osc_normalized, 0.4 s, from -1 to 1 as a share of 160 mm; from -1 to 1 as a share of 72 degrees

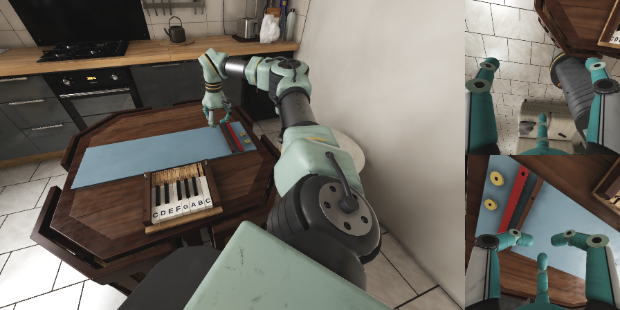R 492 -572 865, -1 1 -100, 62 78 0, 31, tips 0 -24 132, 20 11 132, -20 12 132. L 524 136 1081, 0 0 -100, 0 -100 0, 142, tips 0 82 147, 71 -41 147, -71 -41 147. Base. Head -56 43. Camera 72 -71 1296, 41 -61 -68, -83 -56 0

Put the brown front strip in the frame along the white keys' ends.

[-0.009, -0.235, -0.195, 0.000, 0.000, 0.000, 0.55, 0.000, 0.000, 0.000, 0.000, 0.000, 0.000, 0.000, 0.000, 0.000, 0.000, 0.000, 0.000, 0.000, 0.000, 0.000, -1.00, 0.000, 0.000, 0.000, 0.000, 0.000, 0.000, 0.000, 0.000, 0.000, 0.000, 0.000, 0.000, 0.000, 0.000]
